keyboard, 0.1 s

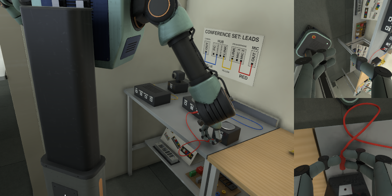R 312 588 881, -2 100 -1, -45 0 89, 4, tips 0 -12 129, 12 8 130, -12 10 131. L -388 430 1190, 58 81 -8, 79 -52 33, 30, tips 0 24 146, 12 -23 147, -12 -23 147. Base. Camera 608, 1 39 92, 100 -3 0

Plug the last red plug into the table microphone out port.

R> d4 r3 w1 q3 j1 x4
